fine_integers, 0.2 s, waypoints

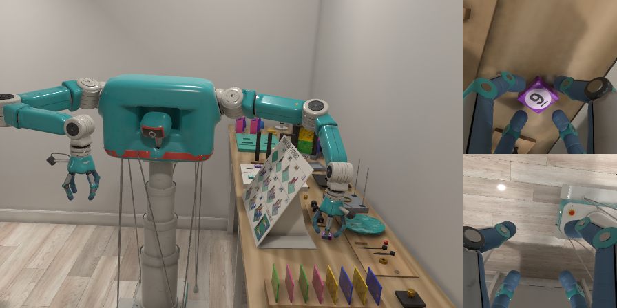R 410 -196 127, 0 0 -100, -78 62 0, 67, tips 0 -40 123, 41 0 123, 0 40 123, -40 0 123. L 395 602 20, -3 -6 -100, 94 -33 -1, 43, tips 0 28 123, 28 0 123, 0 -28 123, -28 0 123. Base. Camera 1690 204 665, -96 5 -29, 3 100 6
40975,-19552,12686,-13590,28260,29,6673,0,-4029,12322,4082,0,12305,0,3984,12259,-4011,0,12286,39529,60204,2028,25400,17936,-862,4294,0,2806,12335,2801,0,12289,0,-2828,12304,-2782,0,12336,0,0,0

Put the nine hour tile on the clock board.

40992,-19560,12678,-13589,28263,29,6696,0,-4028,12327,4024,0,12336,0,4017,12263,-3973,0,12291,39567,60244,1485,25390,17948,-830,4250,0,2847,12273,2745,0,12294,0,-2755,12220,-2872,0,12309,13,0,-1
